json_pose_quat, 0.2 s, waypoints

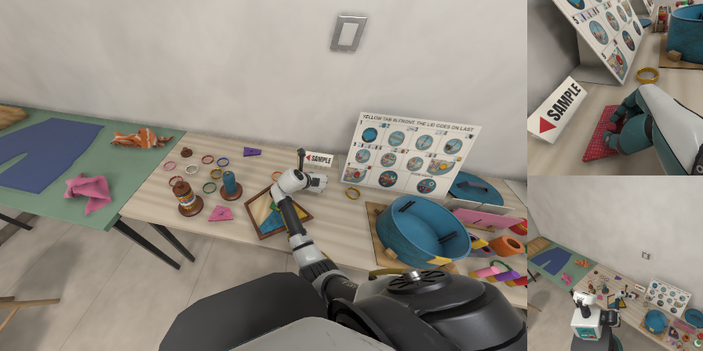R 497 -408 25, 61 -35 -72, -50 -87 1, 9, tips 16 28 124, 15 61 126, 7 43 74, -10 41 66, -21 39 60. Base. Head -18 47. Camera 91 -28 621, 62 -21 -76, -31 -95 1
{"arm": {"position": [0.497, -0.408, 0.025], "rotation": [0.099, 0.895, -0.237, 0.364], "gripper": 0.009, "thumb": [0.016, 0.028, 0.124], "index": [0.015, 0.061, 0.126], "middle": [0.007, 0.043, 0.074], "ring": [-0.010, 0.041, 0.066], "little": [-0.021, 0.039, 0.060]}, "base": [0.000, 0.000, 0.000], "head": [-0.315, 0.812]}

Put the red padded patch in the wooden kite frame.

{"arm": {"position": [0.497, -0.407, 0.023], "rotation": [0.098, 0.897, -0.237, 0.360], "gripper": 0.002, "thumb": [0.015, 0.032, 0.124], "index": [0.016, 0.054, 0.126], "little": [-0.021, 0.039, 0.059]}, "head": [-0.316, 0.812]}
